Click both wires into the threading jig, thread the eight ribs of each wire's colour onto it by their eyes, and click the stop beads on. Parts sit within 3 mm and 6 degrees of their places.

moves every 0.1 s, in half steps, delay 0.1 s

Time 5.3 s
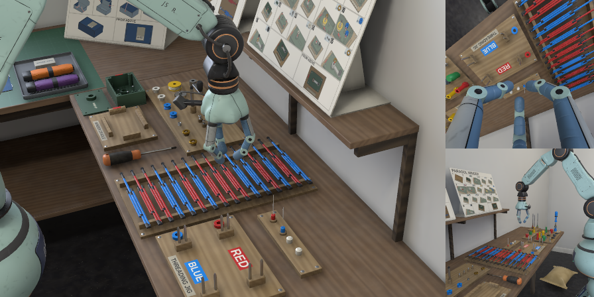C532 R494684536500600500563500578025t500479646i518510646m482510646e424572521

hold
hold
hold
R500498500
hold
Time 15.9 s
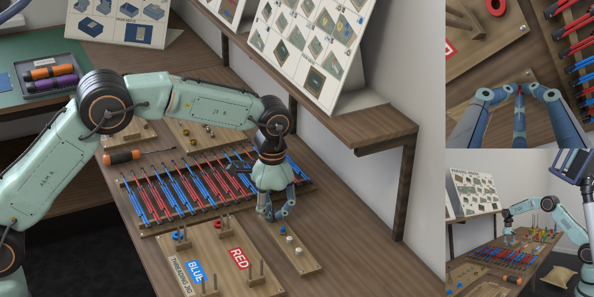C532 R518733549500600500561500580008t500488647i510506647m490506647e437648527

Rt500505496i492495494m509495494
Rt500507495i488493492m512493492
Rt500508496i489494493m510494494
Ri489495494
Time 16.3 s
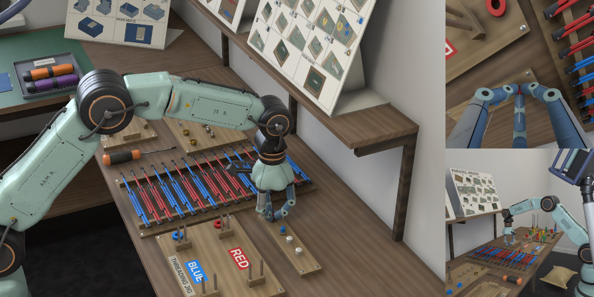C532 R518733549500600500561500580005t500489646i509505646m491505646e437648527

R502500500
hold
hold
hold
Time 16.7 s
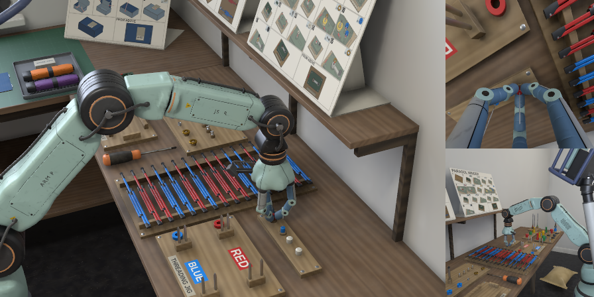C532 R518733549500600500561500580005t500489646i509505646m491505646e438648527

hold
R500498500
R500488500
R498476500
R492458499
R478446498
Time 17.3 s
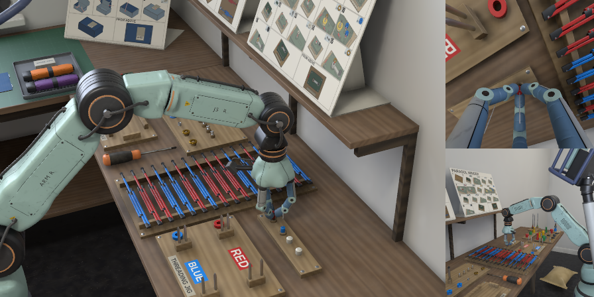C532 R518732549500600500561500580005t500489646i509505646m491505646e437647527

R444456494
R415476490
R400490491
R398500490
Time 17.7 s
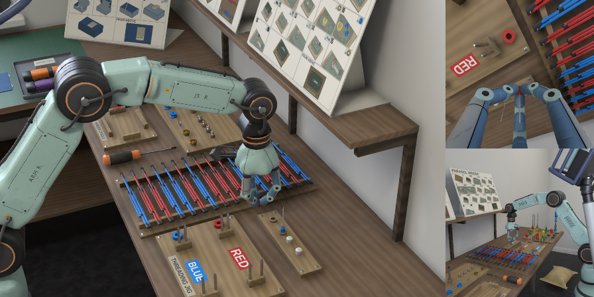C532 R507722548500600500561500579005t500489646i509505646m491505646e426638525

R416514493
R438528493
R466530496
R486526498
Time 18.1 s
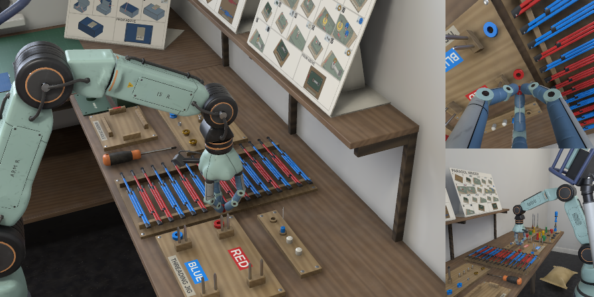C532 R489725546501600500561500579005t500489646i509505646m491505646e412630522

R498514500
hold
hold
R500508502
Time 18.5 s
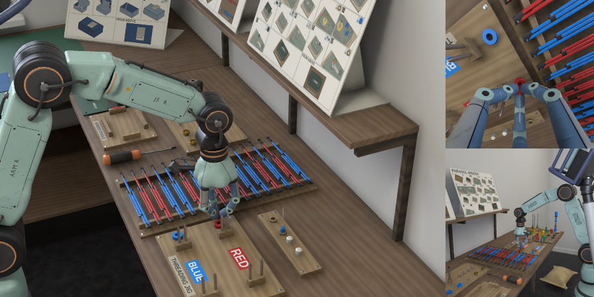C532 R487729545500600500561500579005t500489646i509505646m491505646e412630522

R500514502
R500514500
R500510500
R500508500
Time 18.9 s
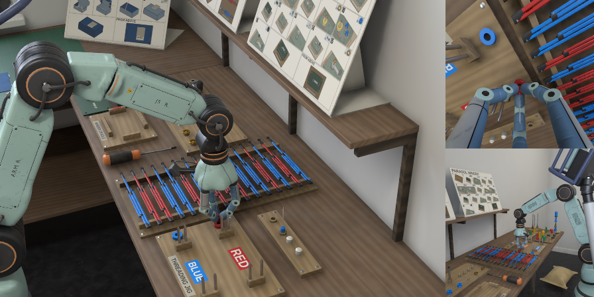C532 R487731546500600500561500579005t500489646i509505646m491505646e413631522

R500508500
R502506500
R502506500
R502506500
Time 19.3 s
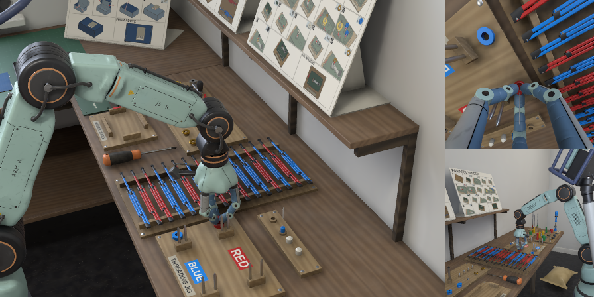C532 R487732546500600500561500579005t500489646i509505646m491505646e413631522

R502506498
hold
Rm509493495
hold
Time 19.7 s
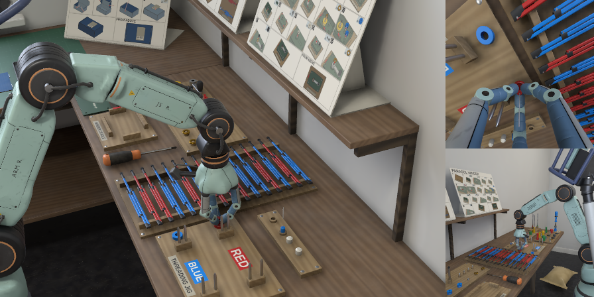C532 R487733546500600500561500579005t500489645i509505646m491505646e414631522

hold
R500502500t500504498i494498497m504497497
R500500500t500501500i499500500m500501500
Rt500498500i502501500m498501500
R500500500t500497500i503501500m498501500
R500494498
R498488498i501501500
Ri502501500m498501500
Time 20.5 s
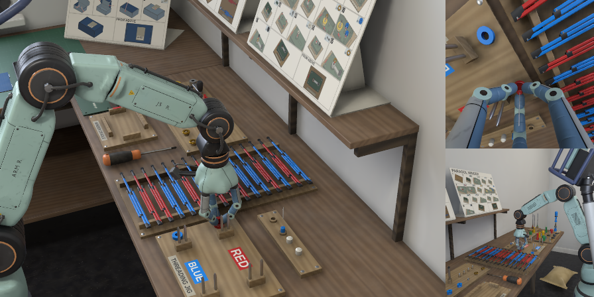C532 R487732545500600500561500579010t500487646i511506646m489506646e413631522

Rt500499500i502501500
hold
Ri501501500
Rt500503501i496498501m503498501
hold
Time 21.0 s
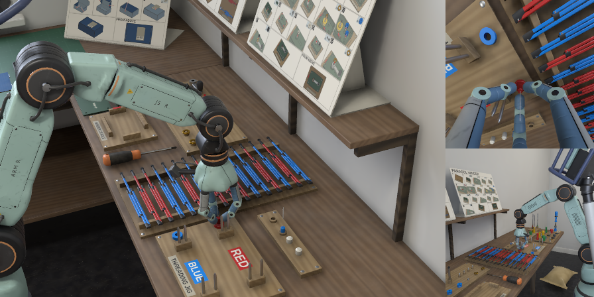C532 R487731545500600500561500579014t500485646i514507646m487507646e413631522

Rt500504501i495498500m504498500
Rt500505500i494497499m505497499
Rt500505500i498499499m501500499
Rt500502499i497498498m503499499
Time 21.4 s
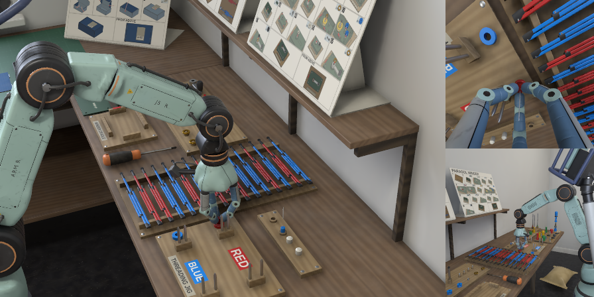C532 R487731545500600500561500579007t500489647i510506648m490506647e413631522

R500500500t500509495i487493492m512493493
Rt500516490i478487484m522487485
Rt500520487i473484479m527485479
R500504500t500516490i478488484m522488484
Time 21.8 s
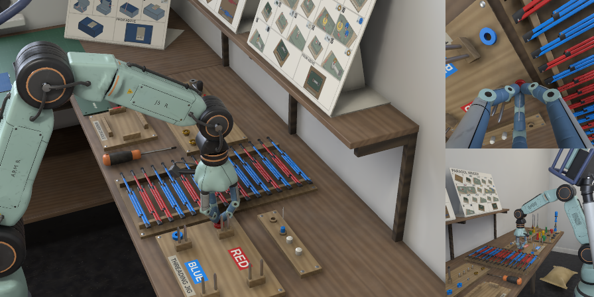C532 R487731545500600500561500579002t500492646i508504646m492504646e413631522

R500510498t500513492i481489486m519490486
R498514498t500513492i480489486
R498516498t500514491i479488484m520489484
R498518498m521488484
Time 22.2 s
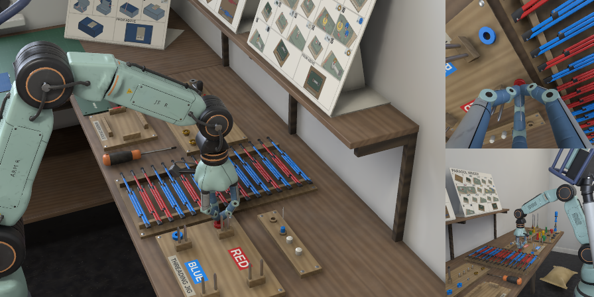C532 R487731546501600500561500579000t500495644i506503645m493503645e413631522

R498522498t500515490i477487482m522488482
R498524498
R498522498
R498520498
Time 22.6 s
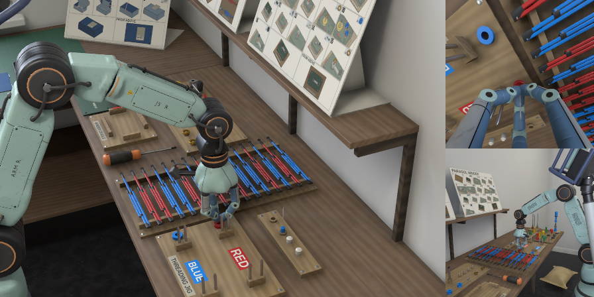C532 R487732546501600500561500579000t500496644i506503645m494503645e413631522

hold
hold
R498510498t500510494i482490488m518491488
R496500496t500507496i486493491m513493491
R496492496t500504498i489494494m510494494
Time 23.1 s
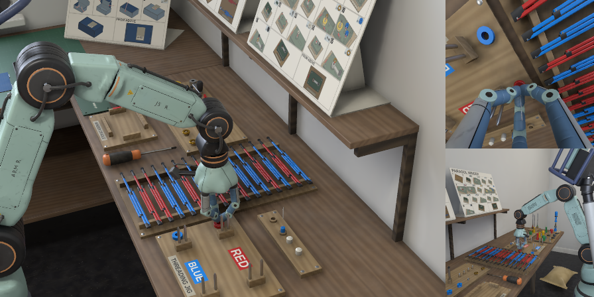C532 R487732545500600500561500579000t500496644i506504645m493504645e413631522

R498486496t500503499i492495495m508495495
R498476498t500501500i493495496m507496496
R498470498i494497497m505498498
R500470500t500499500i495499497m504500498
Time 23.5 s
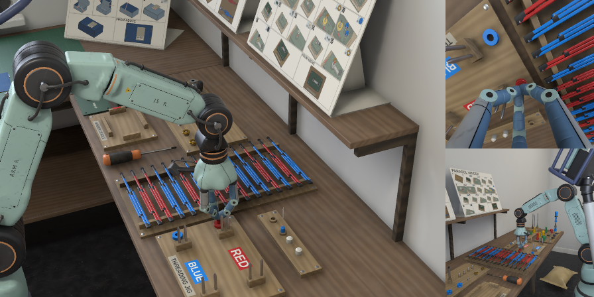C532 R486728545500600500561500579000t500495644i506502646m493502645e412630522

R500474500t500501500i495499498
R500484500t500501502i500502501m499502501
hold
Rt500499501i497499499m502500500
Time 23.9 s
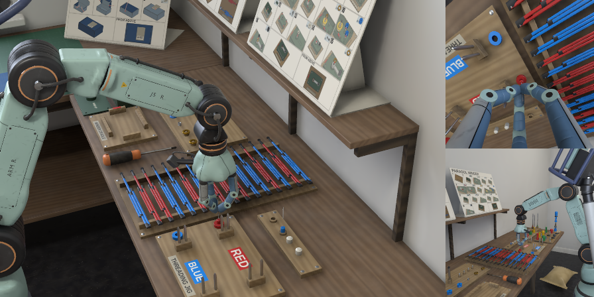C532 R486724545500600500561500579001t500494646i508504647m491504647e410629521

R500500500t500502498i492496496m507497497
Rt500500498i494497496m505498497
Rt500493500i502501499m498502499
Rt500487501i509505500m492505500
Rt500487501i510506500m491506500
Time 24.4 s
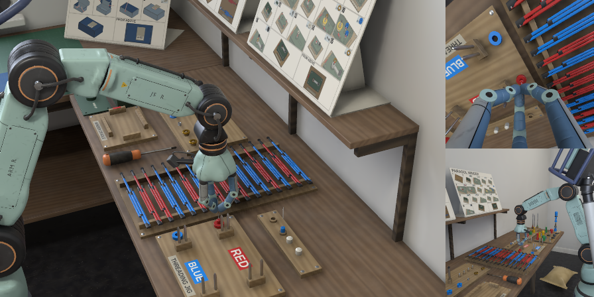C532 R486724545500600500561500579001t500492646i508504647m492504646e410629521

hold
hold
hold
hold
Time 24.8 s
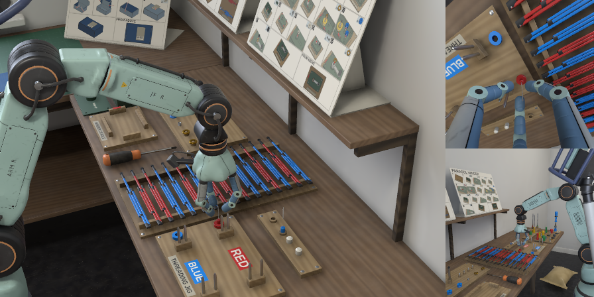C532 R486724545500600500561500579023t500480647i517509647m484510646e410629521

hold
R500498500
R500484500
R500462500
R510442497
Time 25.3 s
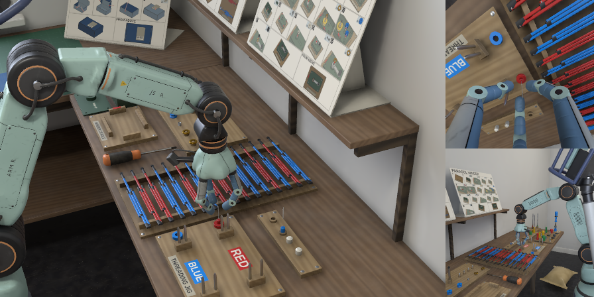C532 R486721545500600500561500579025t500479647i518510647m483510646e409629521

R525430495
R553444490
R580476483
R597498479
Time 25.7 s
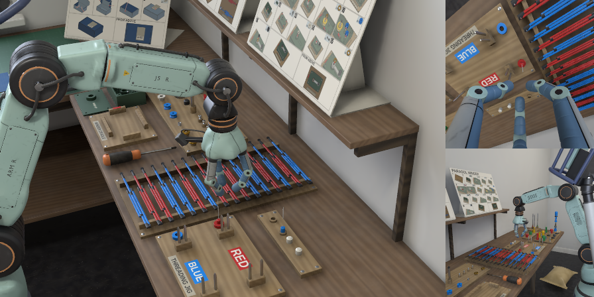C532 R494709543500600500561500580025t500479647i518510647m483510646e411630521

R599508479
R591516480
R578528483
R560530487
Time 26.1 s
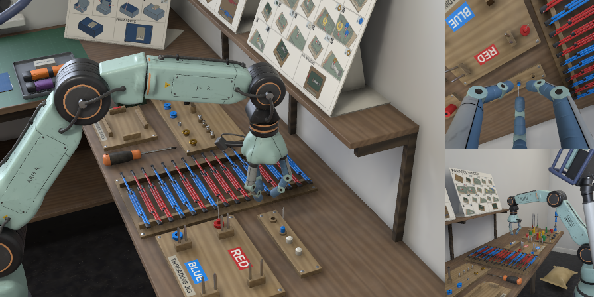C532 R513710539499600500560501580025t500479647i518510647m483510646e429640523

R541526493
R523516495
hold
hold
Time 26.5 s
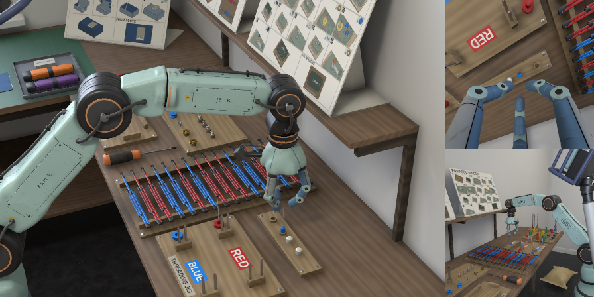C532 R523716537499600500561500580025t500479647i518510647m483510646e438647523

hold
R502520502
R502542502
R500554502
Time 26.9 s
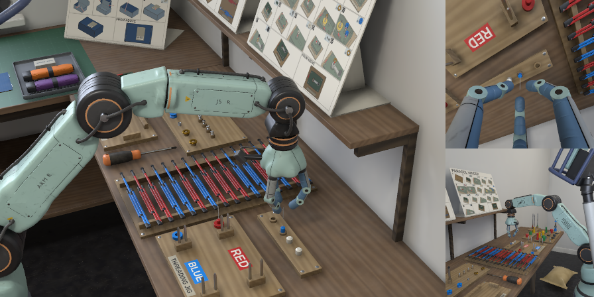C532 R523719537500600500561500580025t500479647i518510647m483510646e438647523

R498556502
R500550500
R500540500
R500528500
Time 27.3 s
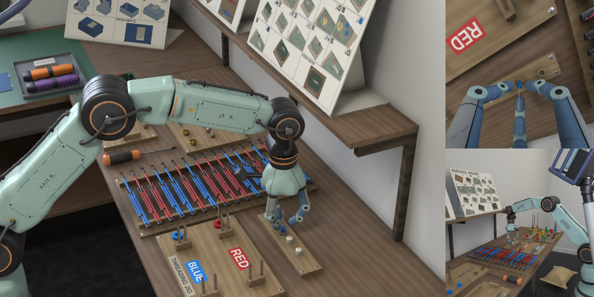C532 R523730538500600500561500580025t500479647i518510647m483510646e439649523

R500518500
R500510500
hold
hold
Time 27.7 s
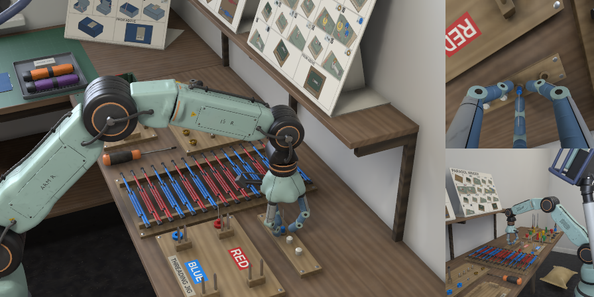C532 R523733538500600500561500580025t500479647i518510647m483510646e440650524

Rt500505500i495498500m503498500
hold
Rt500505500i495497500m503498500
Rt500505500i495497500m504498500
Rt500505500i495497500m504498500
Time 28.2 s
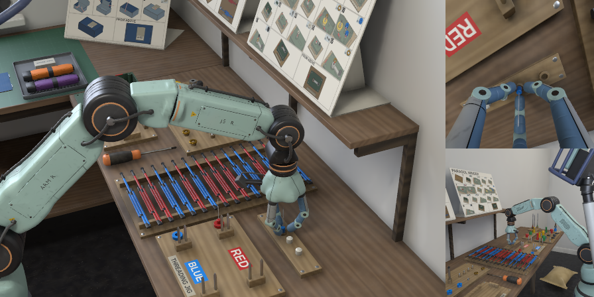C532 R523733538500600500561500580015t500485647i513508647m486508646e440650524

Rt500505500i495497500m504498500
Rt500505500i495497500m504498500
Rt500501500i498499499m501499500
Rt500504497i495497496m505497497
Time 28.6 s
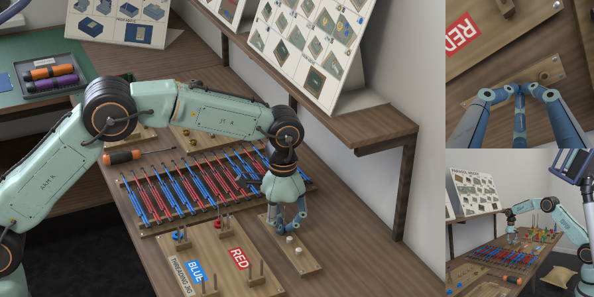C532 R523733538500600500561500580007t500489647i509505648m489507647e440650524

Rt500507495i491494493m509495494
R500498500t500509495i489493493m511494493
R500490500i489494494m510494494
R500476500
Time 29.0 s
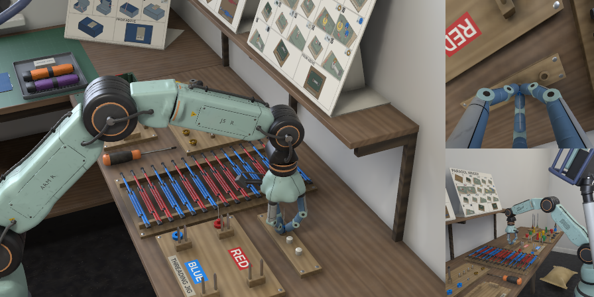C532 R523733538500600500561500580005t500490646i508504646m490506646e440650524

R500456500i490495494
R496438500
R480426500
R462426500
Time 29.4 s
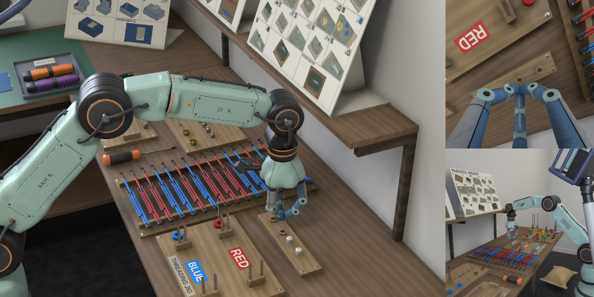C532 R522722538500600500561500580005t500490646i508504646m490506646e438648523

R434450499
R410480498
R398496498
R398500498
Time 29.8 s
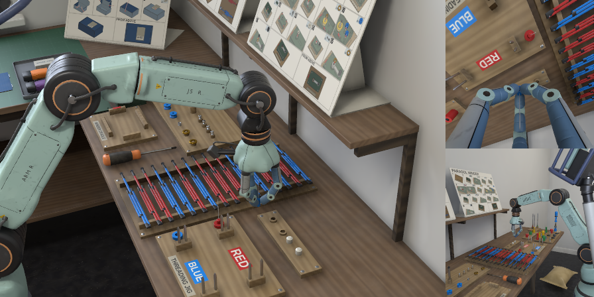C532 R509714537501600500561500580005t500490646i508504646m490506646e425637522

R398500498
R400498499
R398498498
R400502499
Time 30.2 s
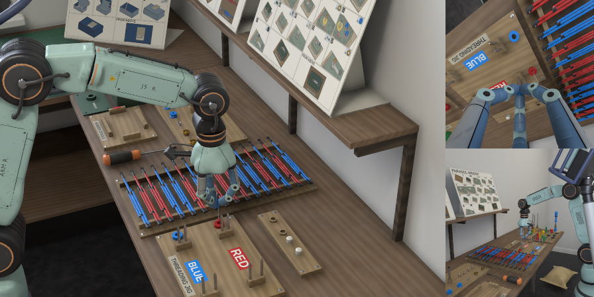C532 R487714537501600500561500580005t500490646i508504646m490506646e405627519

R406516497
R418534497
R452552499
R482560500
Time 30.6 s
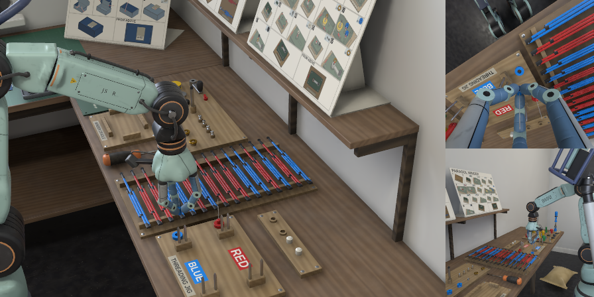C532 R465719536501600500561500579005t500490646i508504646m490506646e388623515

R498550500
R500532500
R500516500
hold
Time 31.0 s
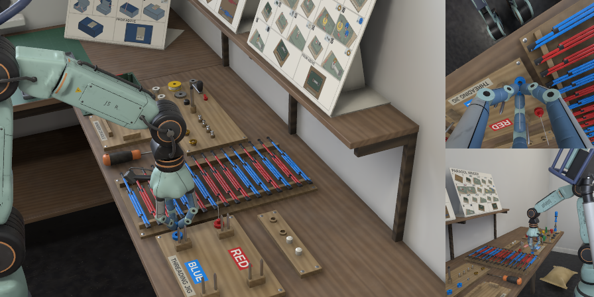C532 R464728536500600500561500579005t500490646i508504646m490506646e391623516

Ri490496495m510493494
hold
R500500500
R500506502
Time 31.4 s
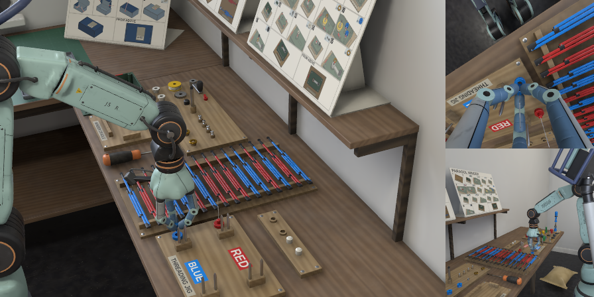C532 R464729536500600500561500579005t500490646i508505646m489506646e391623516

R500514502
R500514502
R500510500
R500508500
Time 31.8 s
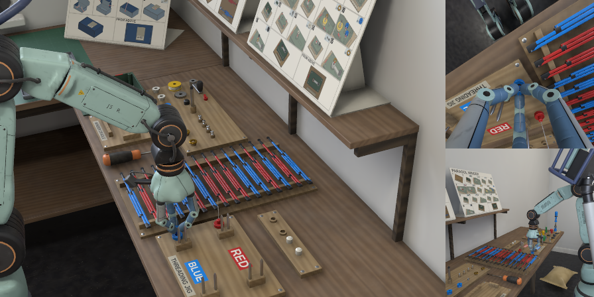C532 R464731536500600500561500579005t500490646i508505646m489506646e392624516

R500508500
R500506500
R500506500
R500506500
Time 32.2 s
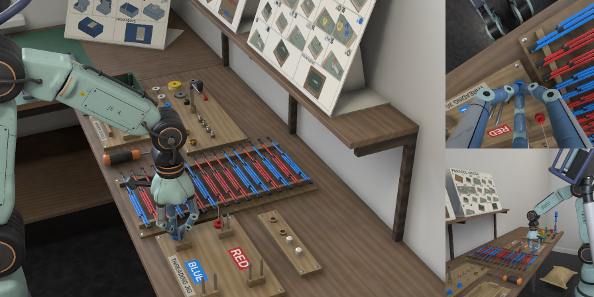C532 R464732536500600500561500579005t500490646i508505646m489506646e393624516

R500506500
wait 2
R500502500t500506497i493496496m508496496
R500500500t500502499i498499499m503498499
Rt500499500i501501500m499500500
R500500500t500497500i503502500m497501500
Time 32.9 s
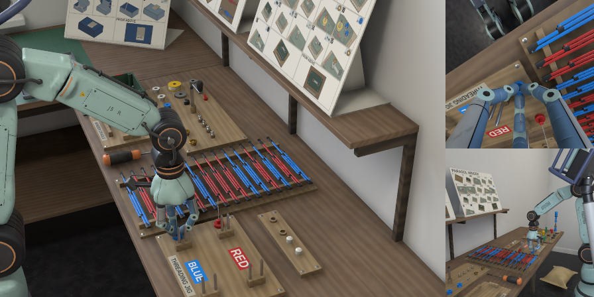C532 R464732536500600500561500579006t500489646i508505646m489506646e393624516

R500494498t500497500m497502500
R500488496i502501500
Rt500498500i503502500m499500500
Rm501499500
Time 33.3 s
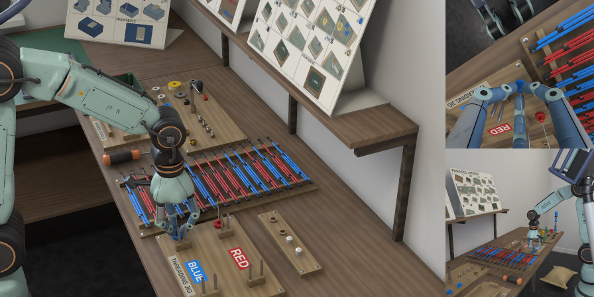C532 R464731536500600500561500579013t500486646i511507646m486508646e393624516

R500500500t500498500m501500500
hold
Rt500504500i497498500m504498500
hold
Ri497498500
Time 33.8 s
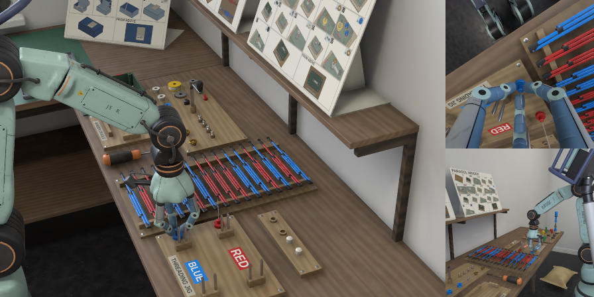C532 R464731536500600500561500579014t500485646i513508646m487507646e392624516

Rt500504500i496498500m504498500
Rt500504500i496498500m499500500
Rt500504500i501500500m499500500
Ri501500500
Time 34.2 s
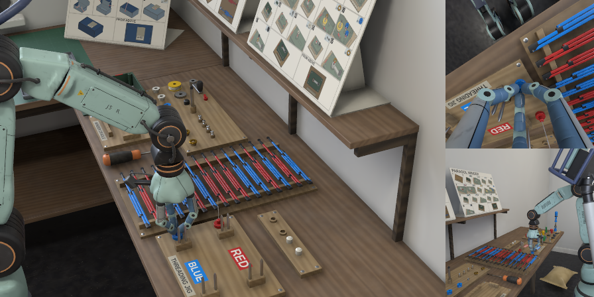C532 R464731536500600500561500579005t500491646i509506647m490506647e392624516

Rt500504497i492495495m509495495
Rm509495496
R500504500i491495496
R500508500t500503499i493497497m505498498
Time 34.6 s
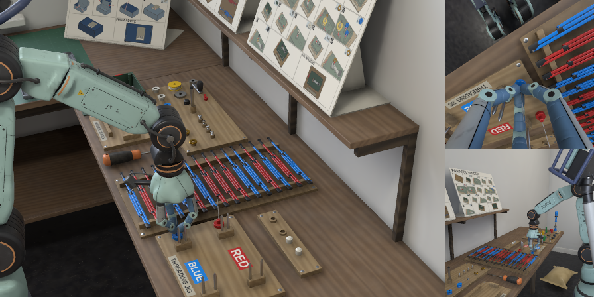C532 R464731536500600500561500579001t500493645i508504646m492504645e392624516

R500512500
R500514500m506499498
R498516500
R498518500
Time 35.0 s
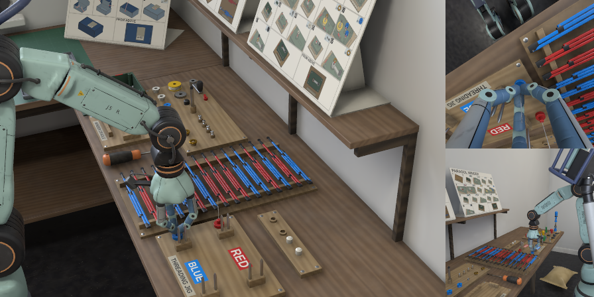C532 R464731536500600500561500579000t500494645i507504645m492504645e393624516

R500520500
R500522500i494497497m506498497
hold
hold
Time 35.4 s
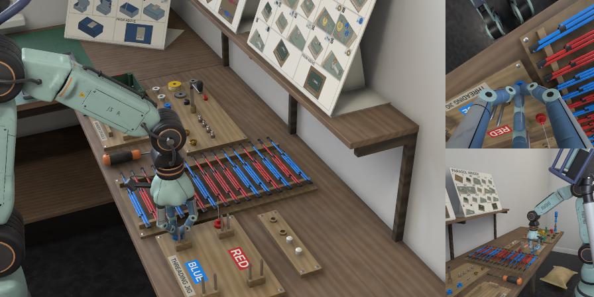C532 R464733536500600500561500579000t500494645i507503645m492503645e393624516

R500504500
R498494498
R498490498
R498486498
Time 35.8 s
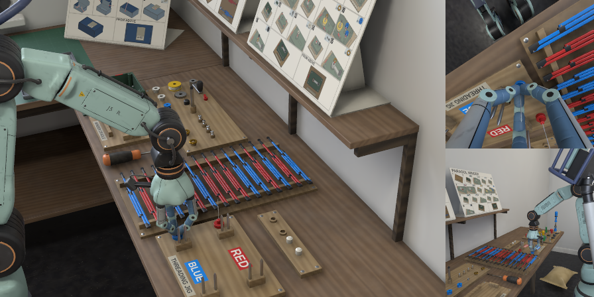C532 R464732536500600500561500579000t500494645i507503645m492504645e393624516

R498478498t500502498i493497496m507496496
R500472500t500499500i497499499m504499499
R500470500i498500499m503500499
R500474500
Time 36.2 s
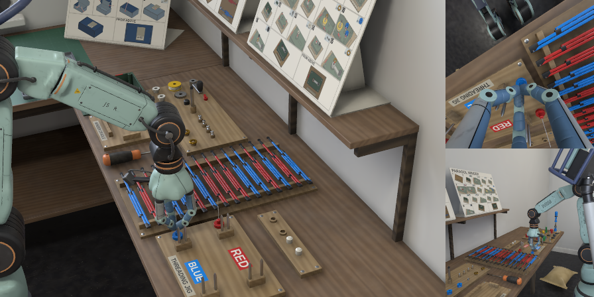C532 R463728535500600500561500579000t500494645i506503645m492503645e390623515

R500484500
Ri496499498m504499498
hold
Rt500498502i503503501m497502501
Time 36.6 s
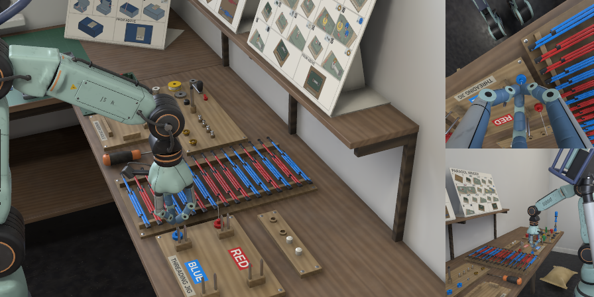C532 R463724535500600500561500579000t500493645i507504646m492504646e389623515

Rt500483501i513508501m487508501
hold
hold
hold
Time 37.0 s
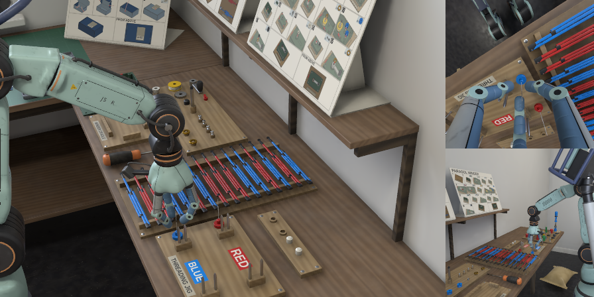C532 R463724535500600500561500579026t500478646i518510647m482510647e389623515

hold
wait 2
R500498500
R500484500
R500464500
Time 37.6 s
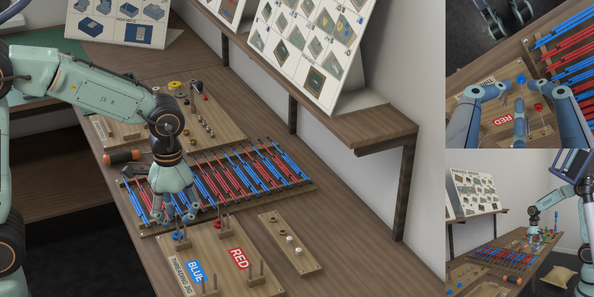C532 R463724535500600500561500579032t500476646i520512647m479512647e389623515

R495446507
R486432519
R469448539500490500500
R451476559500476500500
